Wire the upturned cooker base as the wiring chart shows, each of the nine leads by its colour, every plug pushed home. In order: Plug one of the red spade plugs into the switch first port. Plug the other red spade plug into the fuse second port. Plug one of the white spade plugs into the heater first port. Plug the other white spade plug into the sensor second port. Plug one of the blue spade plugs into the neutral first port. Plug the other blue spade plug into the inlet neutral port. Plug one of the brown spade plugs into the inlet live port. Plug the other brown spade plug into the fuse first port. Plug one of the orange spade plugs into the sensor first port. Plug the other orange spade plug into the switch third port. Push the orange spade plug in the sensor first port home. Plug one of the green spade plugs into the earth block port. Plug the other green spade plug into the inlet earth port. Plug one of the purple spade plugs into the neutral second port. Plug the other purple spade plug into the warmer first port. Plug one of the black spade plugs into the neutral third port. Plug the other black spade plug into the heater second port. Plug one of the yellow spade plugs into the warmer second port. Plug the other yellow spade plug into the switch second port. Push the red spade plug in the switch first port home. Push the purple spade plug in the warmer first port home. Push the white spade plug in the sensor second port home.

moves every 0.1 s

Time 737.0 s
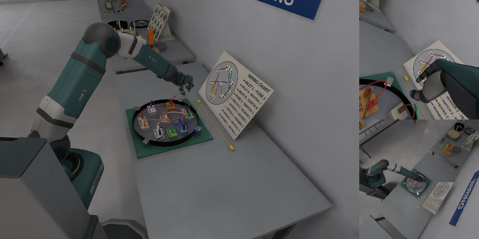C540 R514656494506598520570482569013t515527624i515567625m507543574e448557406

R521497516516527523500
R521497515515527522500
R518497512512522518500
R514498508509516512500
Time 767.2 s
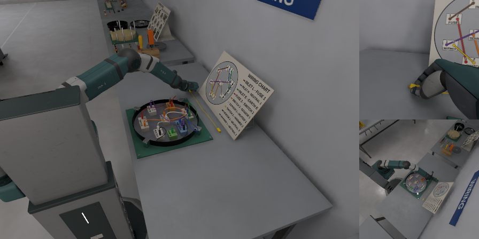C540 R520688549490577563599500515002t516534625i516558626m507544566e451595457

R485502527504498501500
R485502527504499501500
R485502527504498501500
R485503527505499501500
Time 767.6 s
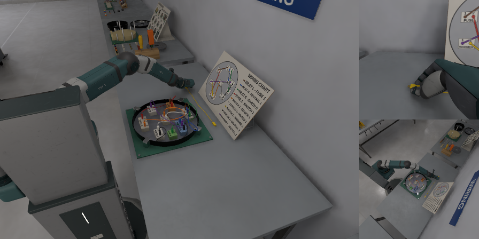C540 R514688560488574566599501517002t516534625i516558626m507544566e448600461

R485503526506499501500m500500501
R485503526507500501500
R486503525509500501500i501495498
R490505521514503502500
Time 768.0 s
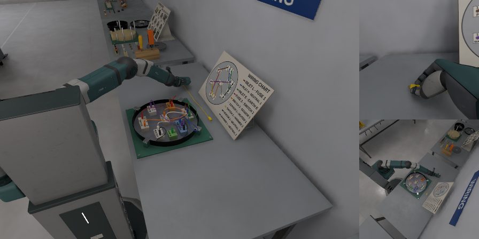C540 R509688571487566574599500517002t516534625i516558626m507544567e445607464

R494506515518505503500
R497506508518505503500
R499505502514504502500
R500504499508502501500
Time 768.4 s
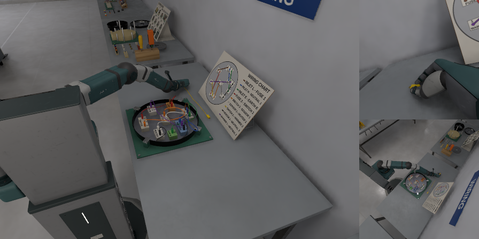C540 R508689574490548587599500511002t517535625i516558625m507544567e444614465

hold
R500502500501500500500
hold
hold
R500501500t499509497i501491498
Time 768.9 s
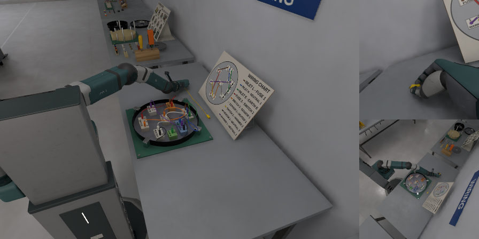C540 R508689574491546588599500510002t517535625i516558625m507544567e444615465

R500499500t500514495i502486496m500500499
R501492499t500515495i502485495m500500497
R501483498t500513496i502487495
R503469494500501500500t500508497i501491497m500500497
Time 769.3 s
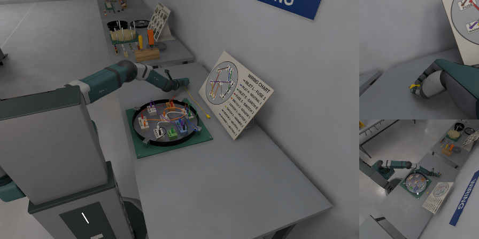C540 R508685574491546588599500510001t516535625i516558626m507544565e444611465

R505458488499501500500t500507498i501493498
R508449480497502500500t500508498i501492498
R510445474496502500500t501510497i502491497
R511443471496502499500t501511496i502489496
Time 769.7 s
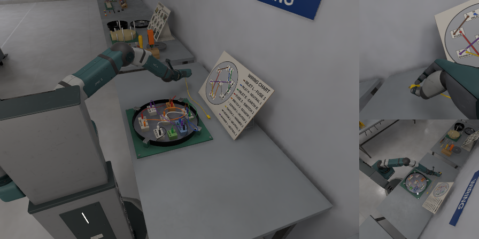C540 R512664565494549587600500507002t516535625i516558626m507544563e445590461

R510443470496502499500t501513496i502488496
R509443471496502500500t501514495i502487495m500501500
R509443471496502500500t501516495i502485495
R508443471496502500500t501515495
